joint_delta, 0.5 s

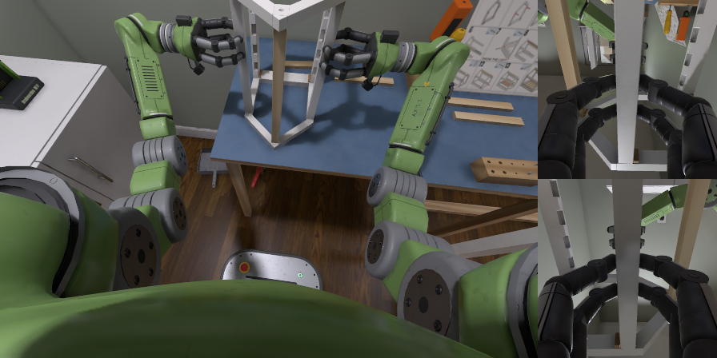R joints 13 30 25 69 141 -126 -102, 587 -62 230, 0 100 -1, -100 0 -2, 15, tips 19 -15 144, 18 16 145, -18 15 145, -18 -15 145. L joints 21 34 27 58 155 -139 -96, 588 141 235, -1 -100 2, 100 -1 0, 15, tips 20 15 144, 18 -15 145, -18 -15 145, -18 15 145. Torso joints 482. Base. Camera 97 8 547, 43 6 -90, 13 -99 0

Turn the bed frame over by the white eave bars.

R500500500500500499500507t500497500i500504500m500502501r500497501 L500499500501500501500507t500505500i500498501m500497501r500503501 B500500500
